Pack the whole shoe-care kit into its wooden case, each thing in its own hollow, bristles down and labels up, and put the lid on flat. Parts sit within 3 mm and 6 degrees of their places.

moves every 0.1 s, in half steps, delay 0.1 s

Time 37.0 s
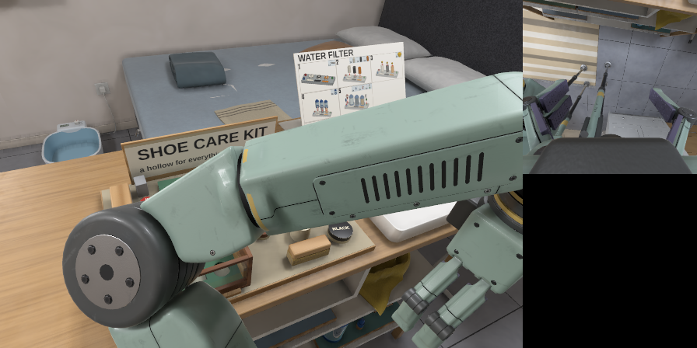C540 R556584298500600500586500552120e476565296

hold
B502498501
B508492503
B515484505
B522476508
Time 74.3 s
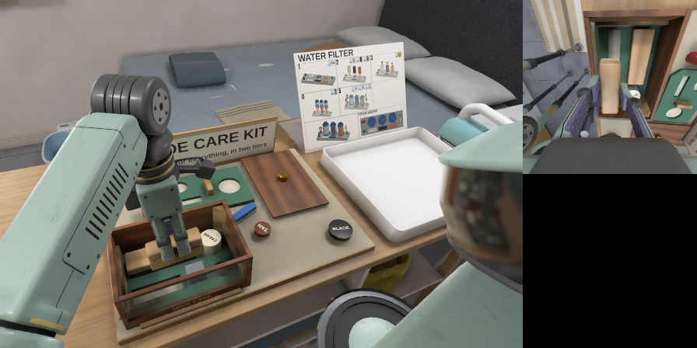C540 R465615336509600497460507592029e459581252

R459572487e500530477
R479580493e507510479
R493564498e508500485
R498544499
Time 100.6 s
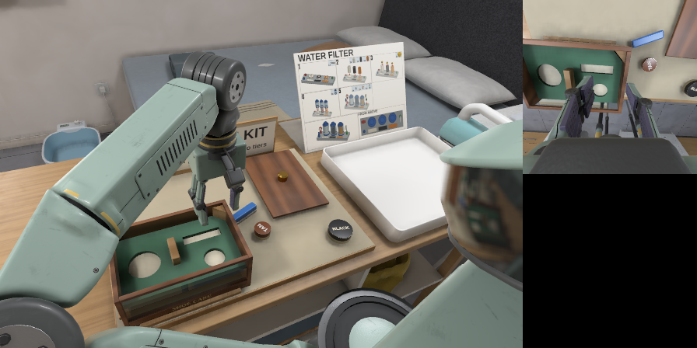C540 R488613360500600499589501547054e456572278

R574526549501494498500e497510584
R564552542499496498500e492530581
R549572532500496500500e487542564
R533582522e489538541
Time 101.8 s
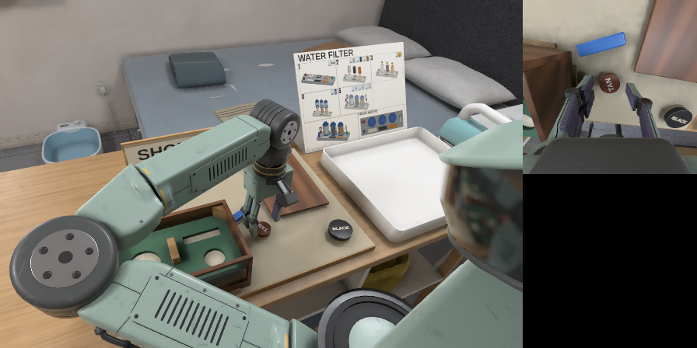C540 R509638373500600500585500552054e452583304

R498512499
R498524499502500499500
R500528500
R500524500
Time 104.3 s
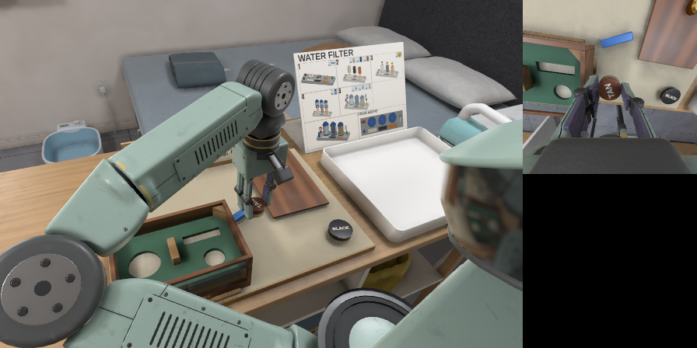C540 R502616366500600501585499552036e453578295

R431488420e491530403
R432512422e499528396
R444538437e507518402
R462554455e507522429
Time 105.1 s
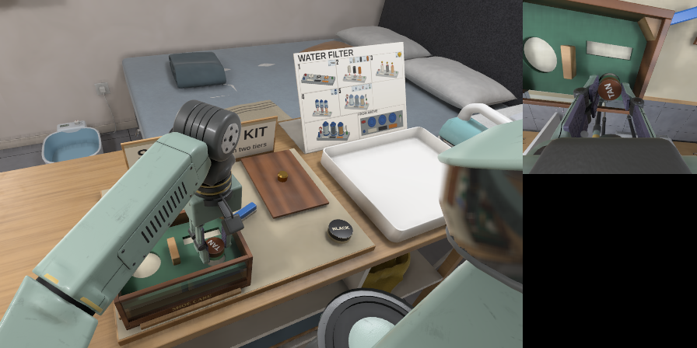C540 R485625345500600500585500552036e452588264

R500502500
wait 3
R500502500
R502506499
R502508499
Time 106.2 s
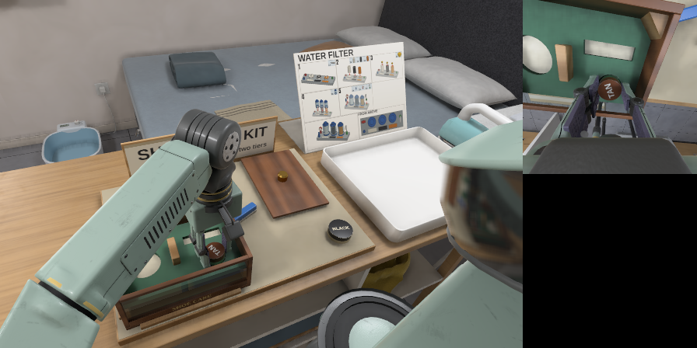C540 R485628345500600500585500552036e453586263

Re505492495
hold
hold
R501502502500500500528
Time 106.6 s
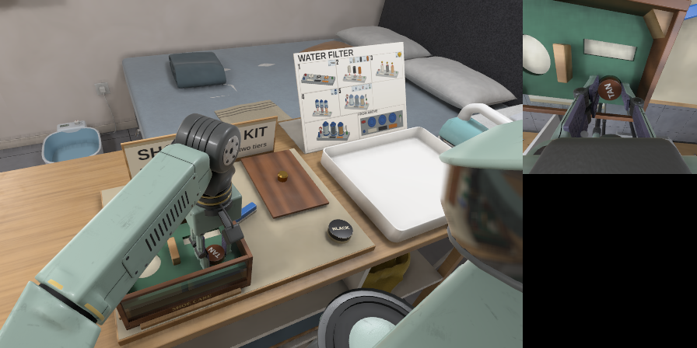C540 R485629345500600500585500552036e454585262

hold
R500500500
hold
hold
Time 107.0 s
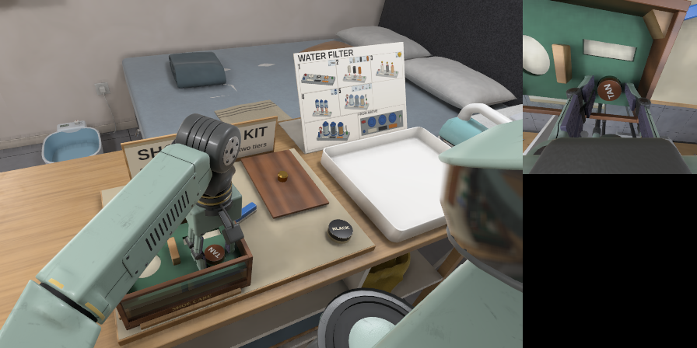C540 R485629345500600500585500552055e453585262

hold
hold
hold
R500490500
R500468500
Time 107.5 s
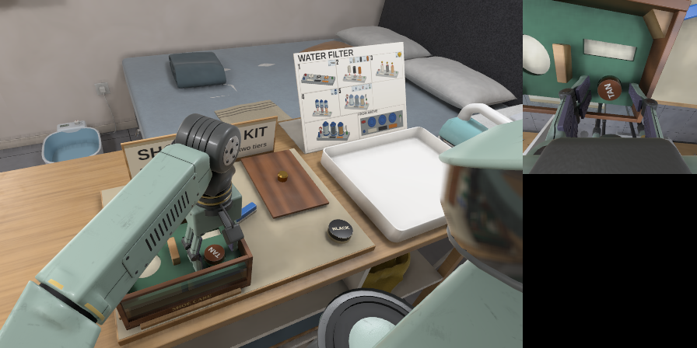C540 R485629345500600500585500552064e454584262

R505446503500498500500
R517434508500496500500
R535442515500492500500e514450527
R557462523498488501500e517442537
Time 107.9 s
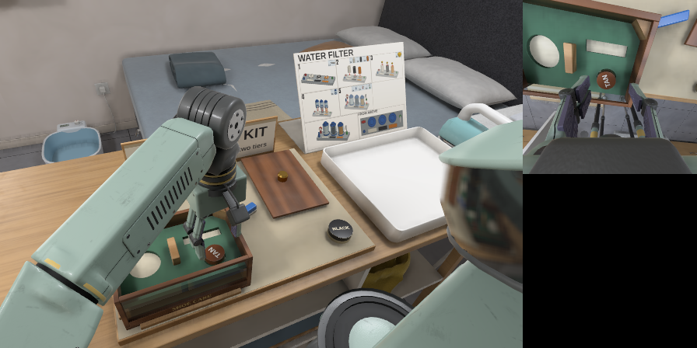C540 R487618346500600501584499554064e455580264

R576486532498484499500e506458559
R588506539499482498500e488492589
R593520542500480500500e484506604
R595526541502480499500e491512615
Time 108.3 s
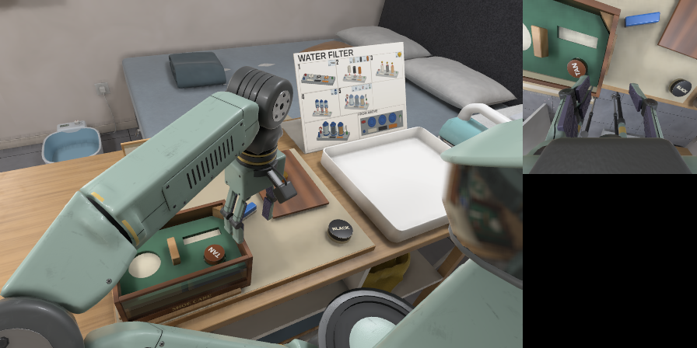C540 R506616354500600500576500565064e455572282

R597526541502480499500e495518622
R598526543501478498500e505520627
R596528543499478498500e518512622
R593530542500480500500e528514621
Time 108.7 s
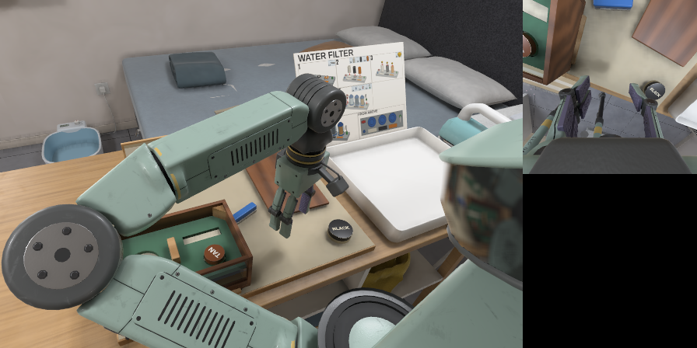C540 R524621362500600500566500575064e455574302

R593534542502480499500e534522619
R593538540501480498500e543524613
R586544538501482498500e545524599
R571546532502484499500e539534587
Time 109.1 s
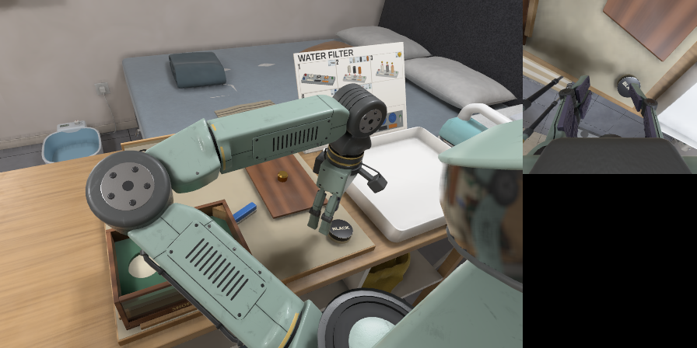C540 R546630372500600499554501584064e466579333

R552546523502488499500e530532562
R529538515
R512528507
R503514503
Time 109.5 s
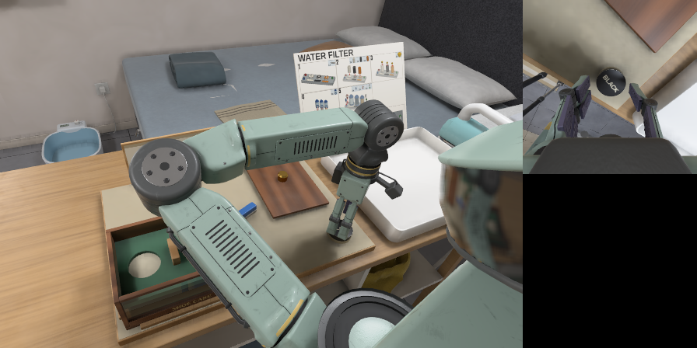C540 R554638375500600500549500587064e470583342

R501506502499498498500
R500502500
R500500500500500500500
hold
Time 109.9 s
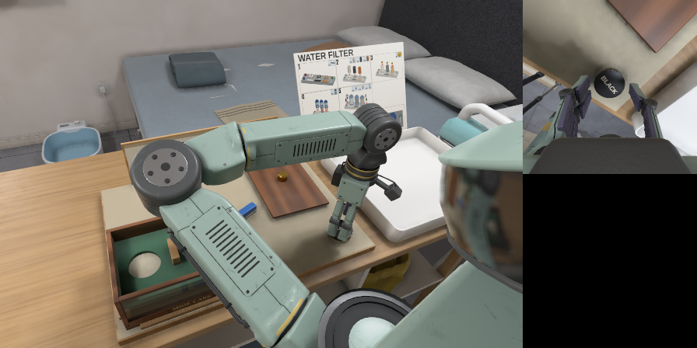C540 R554639375500600500548500588064e470584342

hold
R498512499500500500508
R498524499
R499526498
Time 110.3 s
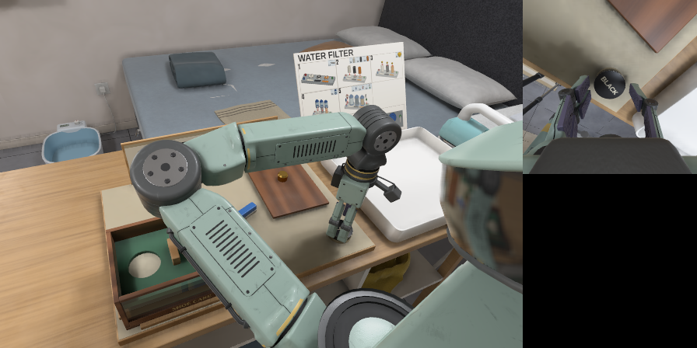C540 R554641375500600500549500587071e470585342

R500522500
R500512500
hold
R500500500
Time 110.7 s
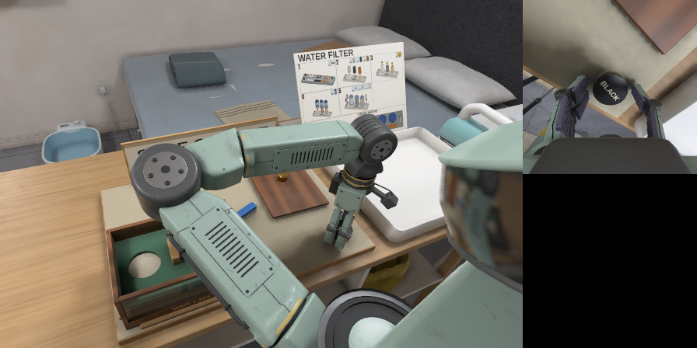C540 R554644375500600500548500587072e469586343

hold
R500500500502500501475
hold
R500500500500500500500
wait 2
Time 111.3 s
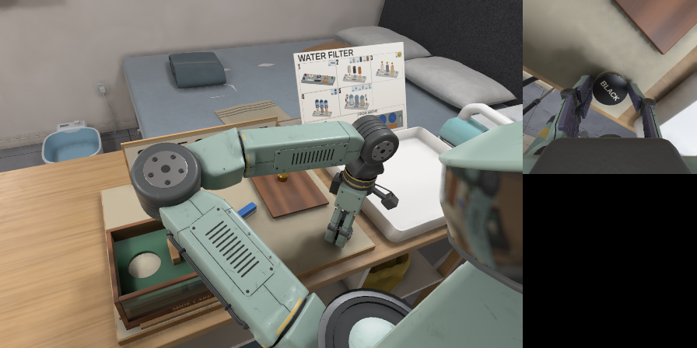C540 R554644375500600501548500587057e470586343

hold
hold
hold
R500496500500500500504
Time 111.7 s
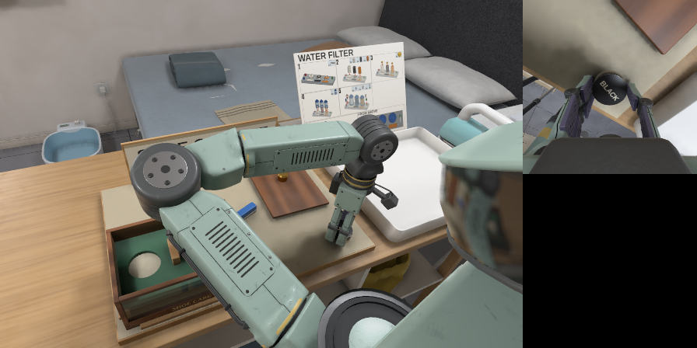C540 R554644375500600500548500587054e470586343

R496476499
R489452497500498500500
R470430490500492500500
R447420482500488500500
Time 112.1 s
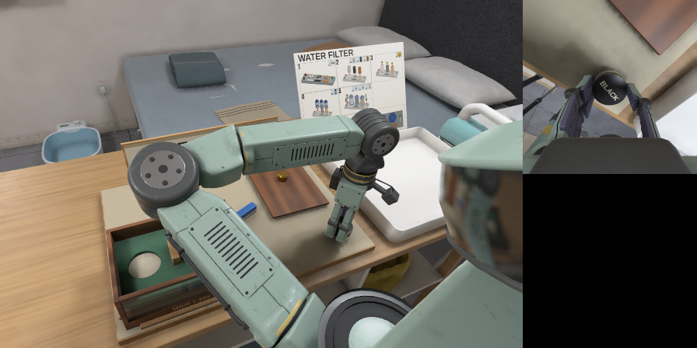C540 R552637375500600501548499588054e468582339

R426424473500484500500
R412438469498480501500
R405452467498478501500
R400462464498478501500
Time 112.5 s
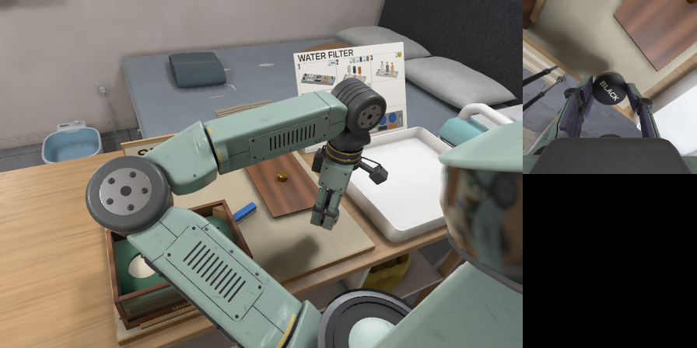C540 R538624370500600501538499593054e461580326

R398470463498478501500
R394474464498476501500e468502388
R392478464501476502500e480490379
R391480462501476502500e487494383
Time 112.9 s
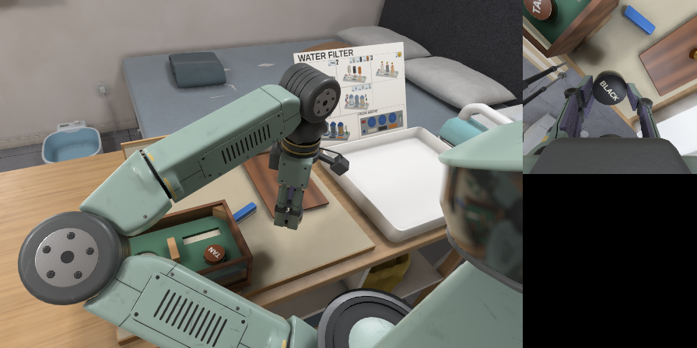C540 R514616361501600501520499598054e451582298

R393480462498476501500e500488384
R396482463498476501500e506492396
R392484464501474502500e515488398
R392486464501476502500e519488407
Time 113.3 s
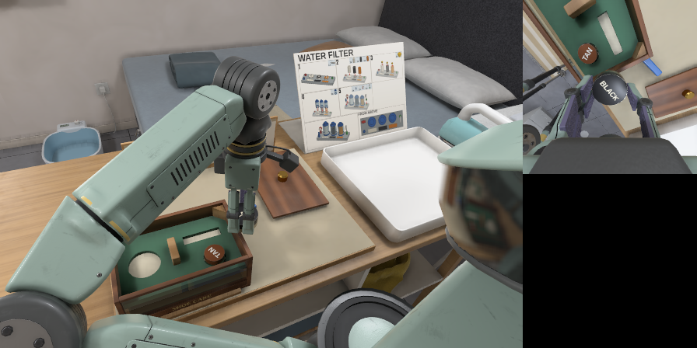C540 R495612354501600500505500600054e451581280

R392492464498476501500e515500423
R391500462500476500500e519498430
R394514464501476502500e523494433
R401528466501478502500e516506448
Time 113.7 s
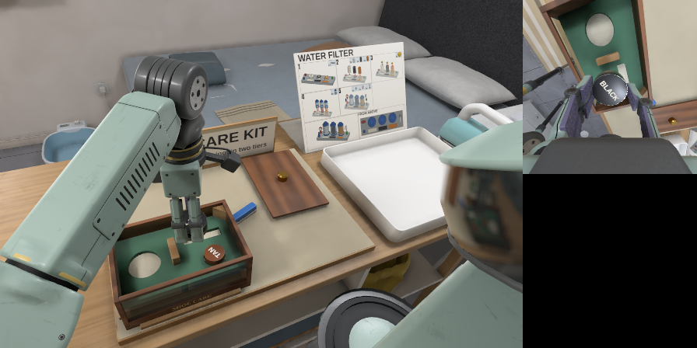C540 R469611346501600501485499599054e456580259

R421548473501482502500
R445562482501488502500
R471556492499494502500
R487542498
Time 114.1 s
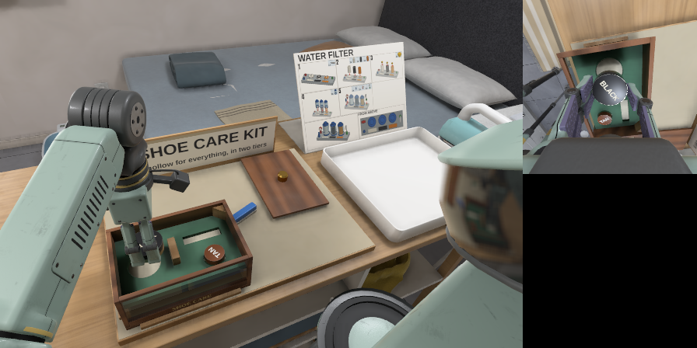C540 R455620340500600501474499597054e457585253

R498524501
R500510500
hold
hold
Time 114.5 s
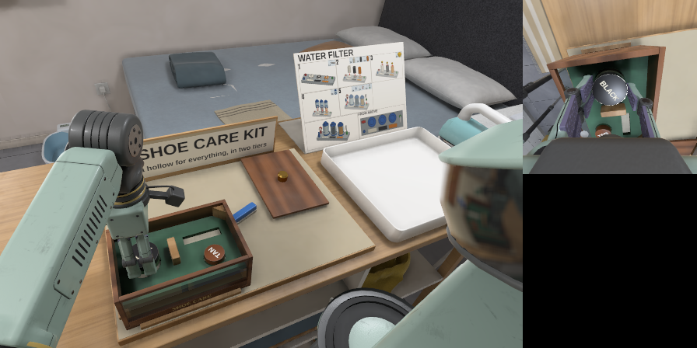C540 R453626340500600500473499596054e456588252

R500502500
R500506500501498498500
R500508500501498496500
R500510500
R500510500
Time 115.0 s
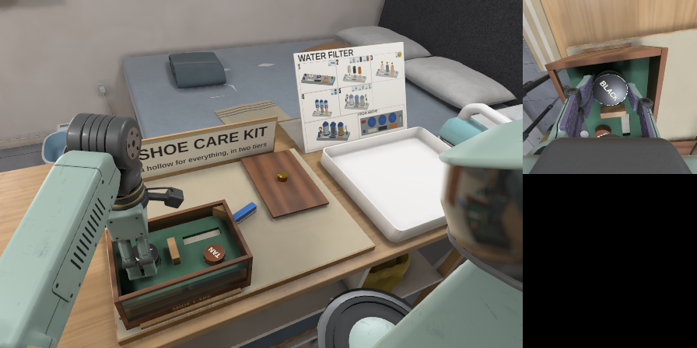C540 R453627340501600501472499596054e456589252

R500510500
R500510500
R500510500
R500508500
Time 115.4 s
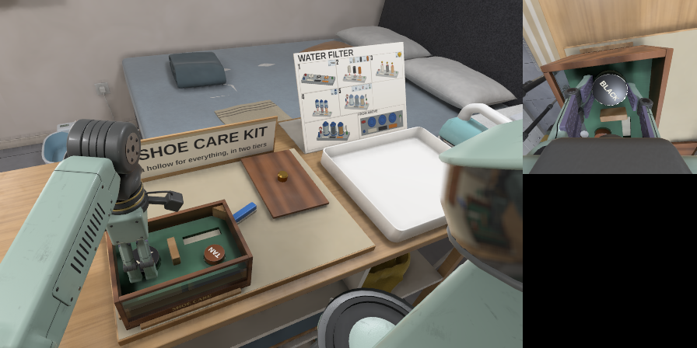C540 R453629340502600501472500596054e456590252

hold
hold
R500500500
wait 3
R500500500500500500510
hold
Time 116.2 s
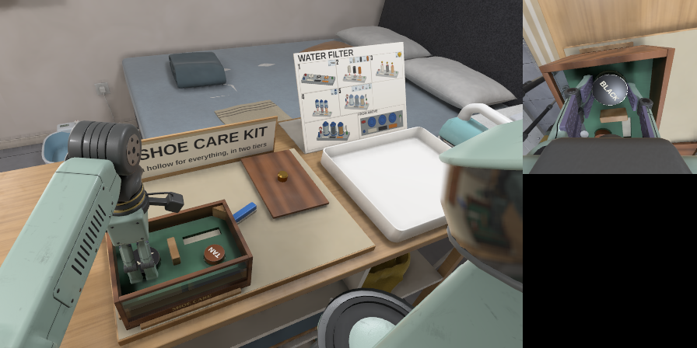C540 R453629340501600501472500596054e456590252

hold
hold
R500492500e504486501
R501472502e510470499
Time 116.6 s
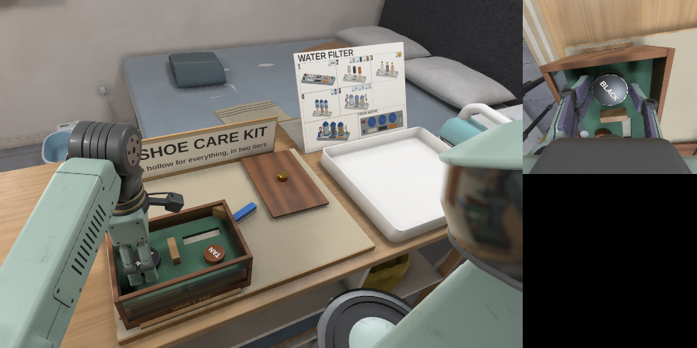C540 R453629340502600501472500596064e456589252

R507452509500496500500e509462508
R523444523500492500500e505458524
R541448540500488500500e501454541
R558464558500482500500e501452556
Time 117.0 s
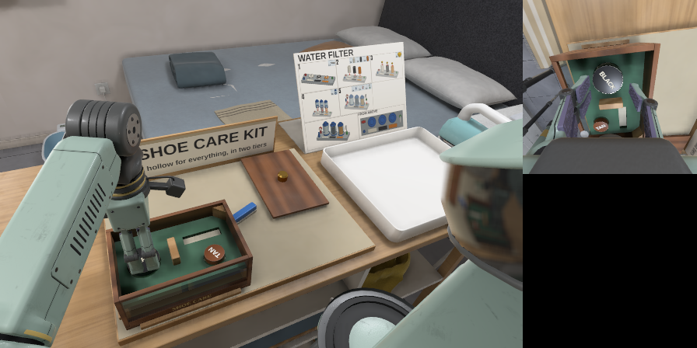C540 R455621342501600501469499595064e457582254

R571476573500476500500e499452571
R577484582500474500500e493464585
R577488582500474500500e484490596
R577492580500474500500e489494599
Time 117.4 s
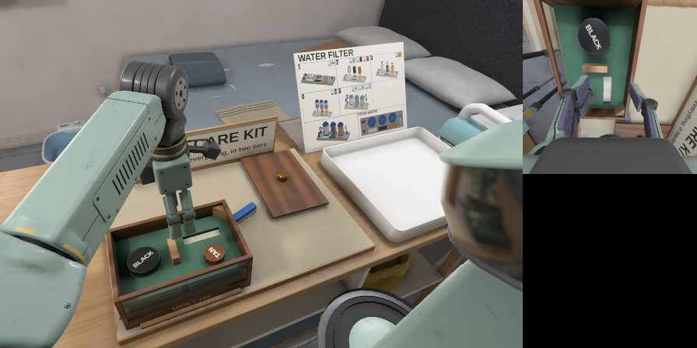C540 R472614359501600501453500588064e456573274

R576500578500474500500e491502600
R579512579500474500500e496504603
R571532573500478500500e493524598
R560556564502480499500e493534585
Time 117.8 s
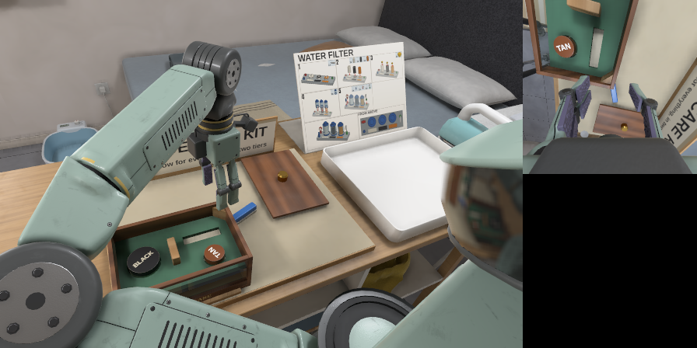C540 R488616376500600500437500578064e455574296

R548574551502484499500
R532582532502490499500
R517574516502494499500
R506560507
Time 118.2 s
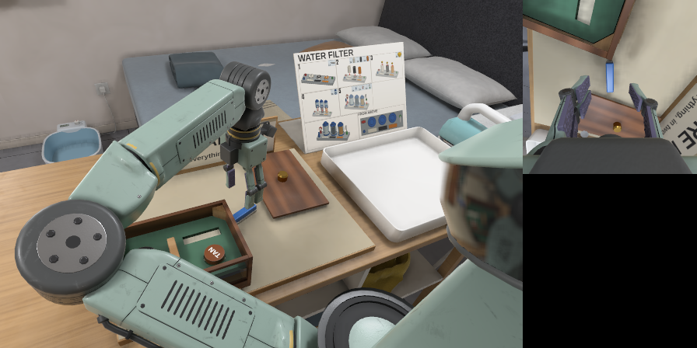C540 R497631385500600500429500571064e454580306

R501538502
R500518500500500500500
hold
R500502500
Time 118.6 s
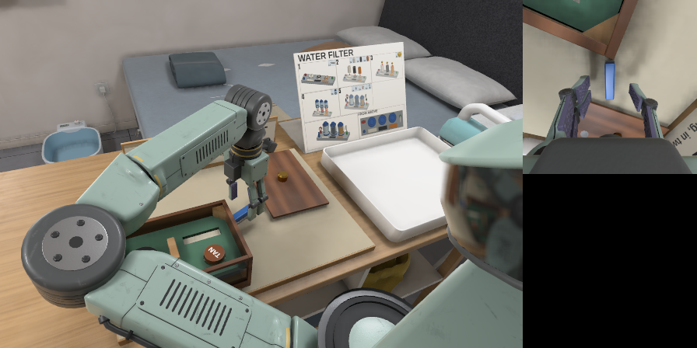C540 R498638386500600500429500570064e453582307

hold
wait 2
R498512499501500502470
R498524499
R500528500
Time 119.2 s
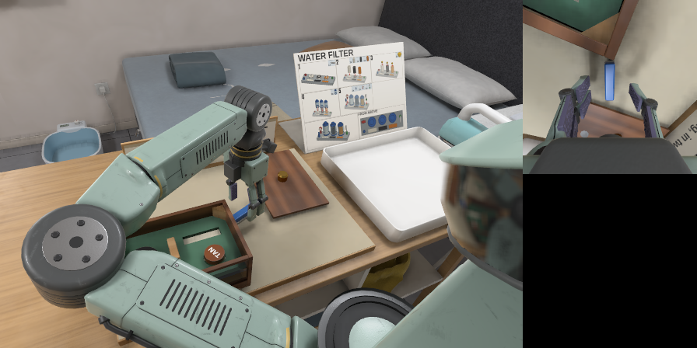C540 R497640385500600500429500570063e453583307

R500524500
R500514500
hold
R500500500
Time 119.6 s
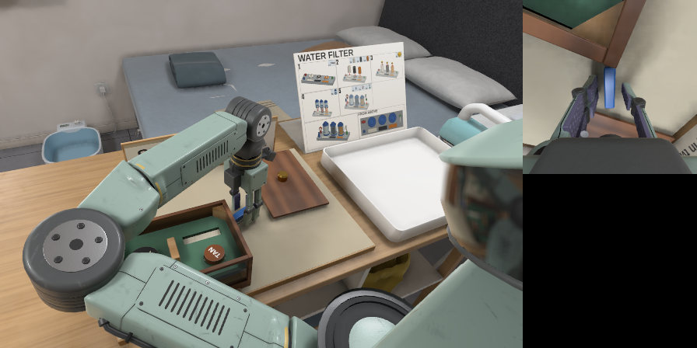C540 R497644386500600500429499570034e452584307

hold
R500500500500500500475
hold
hold
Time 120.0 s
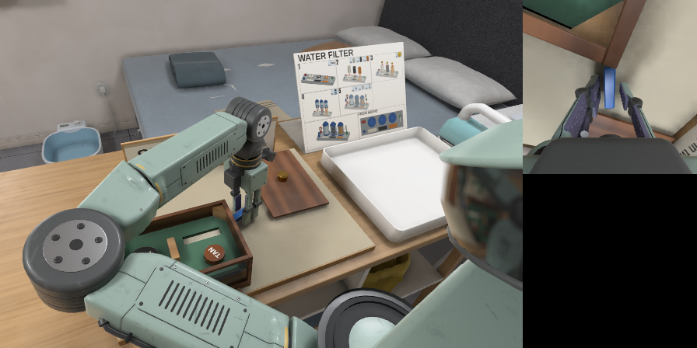C540 R497644386500600500429499570026e452584307

hold
hold
hold
hold
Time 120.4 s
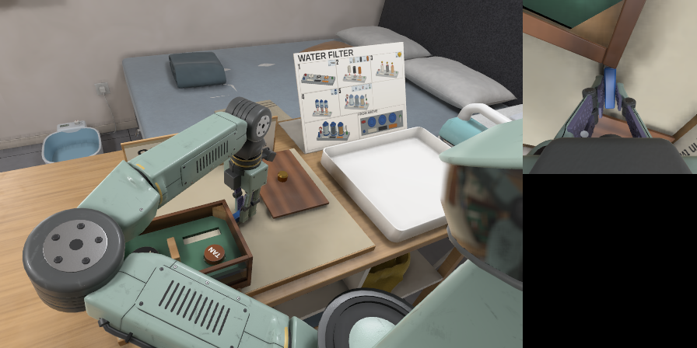C540 R497644386500600500429499570017e452584307

hold
R500496500
R500476500
R500450500
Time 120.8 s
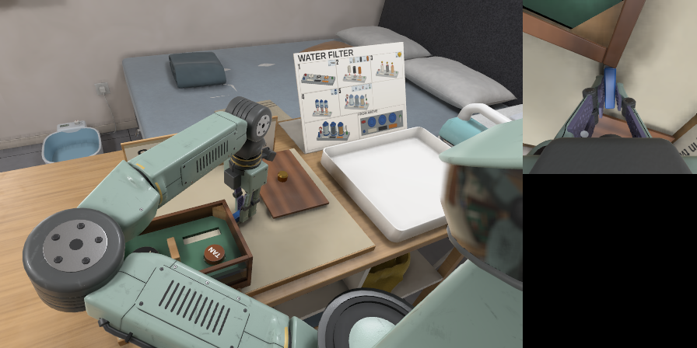C540 R497643386500600500429499570017e452584307

R500420500
R499404498
R496396493498502501500
R489402484498506501500
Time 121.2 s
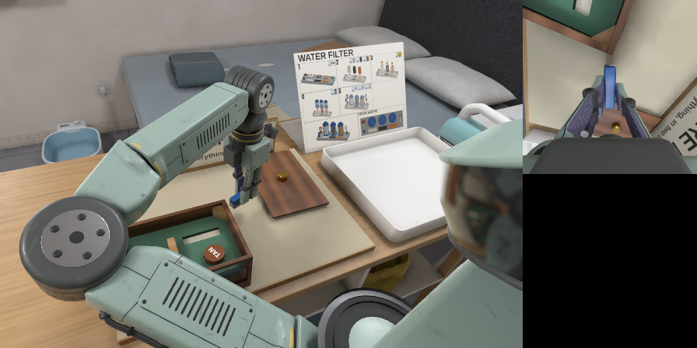C540 R497626385500600501429499570017e455578306

R476420467496514499500
R462442446494522500500
R448466427492530500500
R441486417490534501500
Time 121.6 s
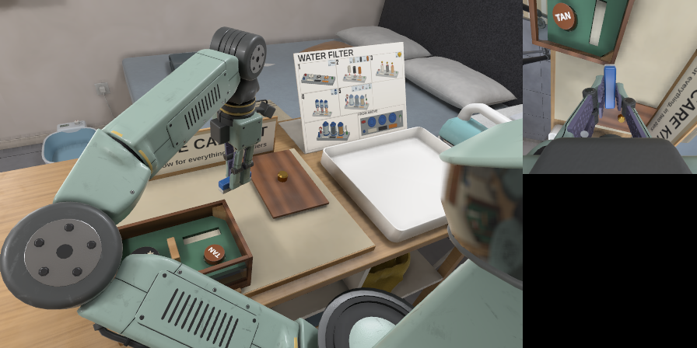C540 R490610375500600498440502580017e455574297

R438510416490534503500
R445532424490530503500e486526429
R462554446492522502500e496512437
R476566467494514502500e496516455
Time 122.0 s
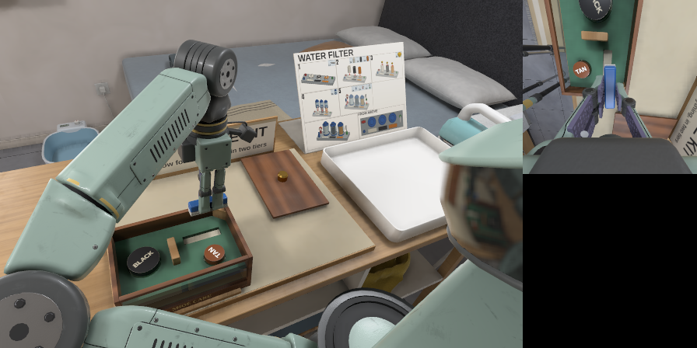C540 R480613361497600493457505590017e452579286

R487558485
R496540495
R500522500
R500510500
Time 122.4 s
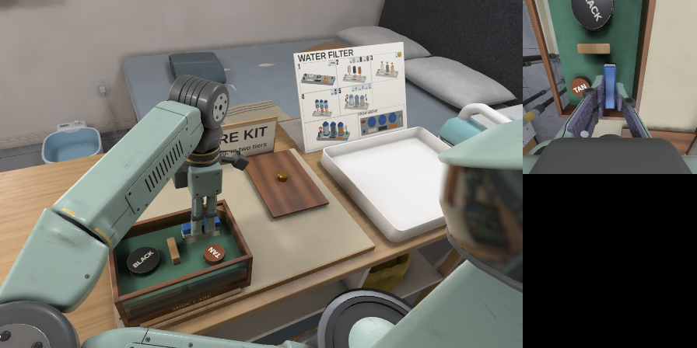C540 R478624358496600491460507592017e451583280

R500504500
hold
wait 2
R500504500
R501510502
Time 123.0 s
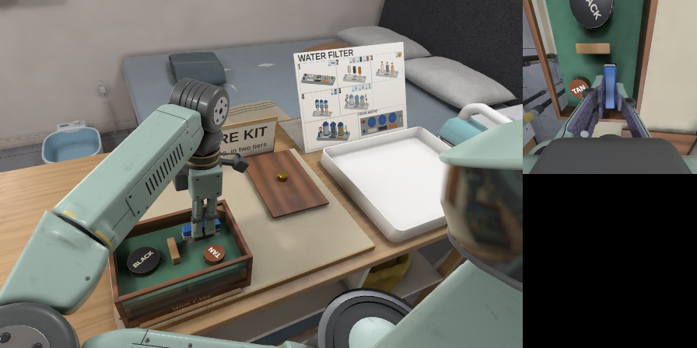C540 R478625358496600491460507592017e451583280

R501510502
R501506502501502502500
R501504502
R502504501
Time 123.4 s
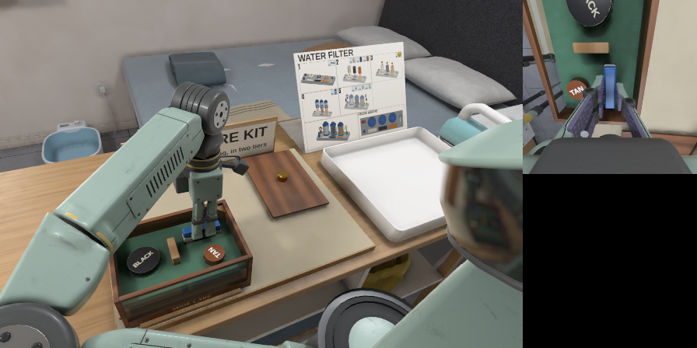C540 R478627358496600491461506592017e450584280

R504506501503500497500
R501508498509500495500
R499510496515500494500
R497508497515500494500
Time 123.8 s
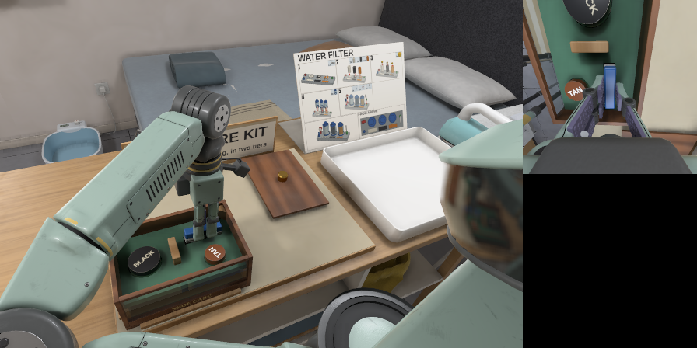C540 R478628358497600494461504592017e450585278

R497504497
hold
hold
R500500500501500502527
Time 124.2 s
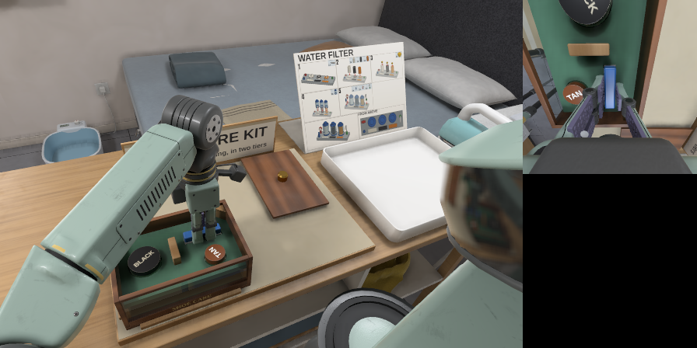C540 R478629357500600501461499592017e449589274

hold
R500500500500500500500
hold
hold
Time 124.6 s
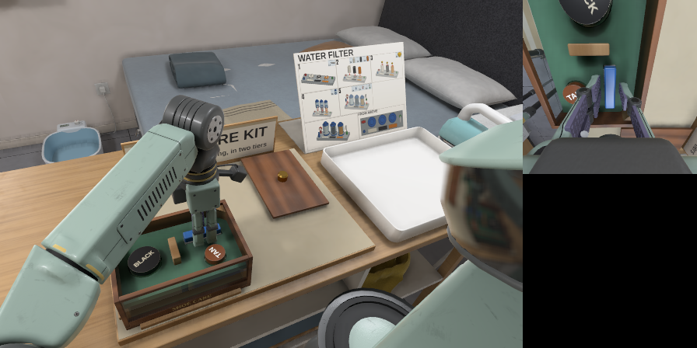C540 R478629357499600501461499592035e449589274

hold
hold
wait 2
R500484500
R500462500
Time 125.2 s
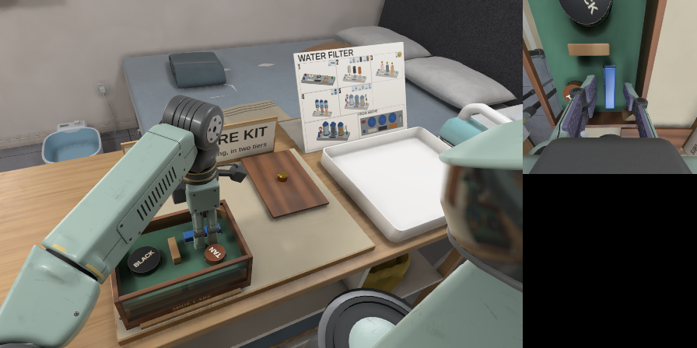C540 R478629357499600501461499592044e449589274

R506448507
R513444517
R527456538
R542478559
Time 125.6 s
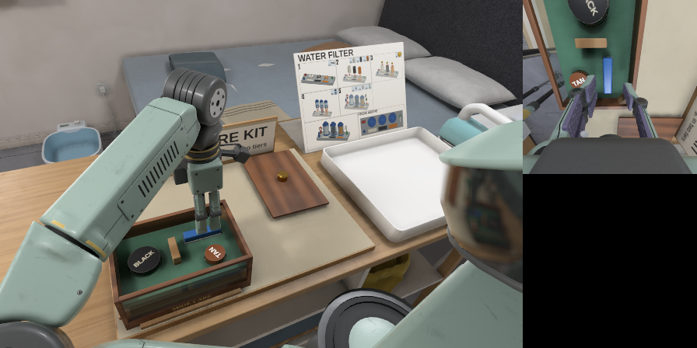C540 R481617361499600501461499592044e451582280

R554496574
R561506582
R564512586
R563512584
